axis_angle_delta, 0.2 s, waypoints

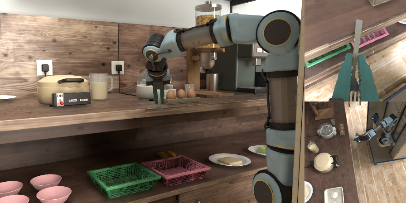R 249 -588 418, -40 -54 -74, -84 53 6, 10. Camera 831 336 534, -51 -85 -11, -86 51 0

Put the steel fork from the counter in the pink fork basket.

position: -0.6 3.2 -2.6; rotation: -0.17 0.23 -0.96 9.4; gripper: 0.0
